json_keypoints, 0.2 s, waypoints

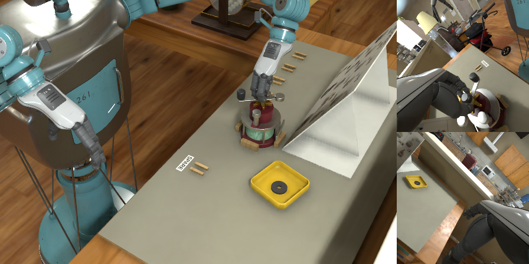R 433 -306 316, 0 0 -100, 100 0 0, 96, tips 15 -12 123, 21 106 124, 4 106 125. L 568 197 163, -1 1 -100, -9 100 1, 25, tips 15 -27 125, 25 -67 126, 6 -67 125. Base. Camera 993 -702 944, -42 60 -68, 83 55 -3
{"right": {"points": [432.9, -305.6, 435.5, 374.9, -305.5, 315.6, 490.9, -305.5, 315.5], "thumb": [15.0, -12.0, 123.1], "index": [21.2, 105.6, 124.3], "middle": [4.0, 106.3, 125.3]}, "left": {"points": [568.8, 195.3, 282.9, 565.9, 219.6, 163.2, 570.0, 174.4, 162.6], "thumb": [15.3, -26.6, 124.5], "index": [24.8, -67.0, 125.6], "middle": [5.6, -67.0, 124.8]}, "base": [0.0, 0.0, 0.000]}

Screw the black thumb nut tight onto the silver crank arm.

{"right": {"points": [432.8, -305.2, 435.6, 374.8, -305.3, 315.6, 490.8, -305.3, 315.6]}, "left": {"points": [567.9, 196.8, 282.9, 555.1, 217.7, 162.9, 581.1, 175.8, 162.9], "thumb": [15.4, -24.6, 124.5], "index": [23.8, -69.0, 124.6], "middle": [5.6, -68.0, 124.8]}, "base": [-0.1, 0.2, 0.000]}
